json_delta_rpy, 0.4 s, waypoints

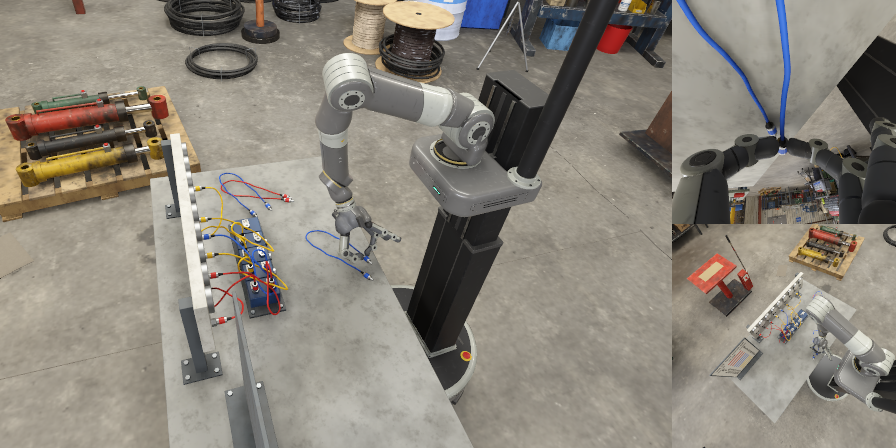R 302 6 896, -24 48 -84, -96 -24 14, 8, tips 0 -18 158, 30 114 166, 0 13 160, -30 118 163. Base. Camera 835 868 1989, -32 -65 -69, -93 37 8

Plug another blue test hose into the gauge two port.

{"arm": {"position": {"x": -0.1, "y": 0.2, "z": 31.1}, "rotation": {"roll": 0.2, "pitch": 0.2, "yaw": 0.1}, "grip": 0.00, "thumb": {"thumb_x": 0.0, "thumb_y": 9.5, "thumb_z": -5.0}, "index": {"index_x": 0.0, "index_y": -2.6, "index_z": 1.4}, "middle": {"middle_x": 0.0, "middle_y": -14.5, "middle_z": -7.9}, "ring": {"ring_x": 0.0, "ring_y": -7.2, "ring_z": 4.5}}}
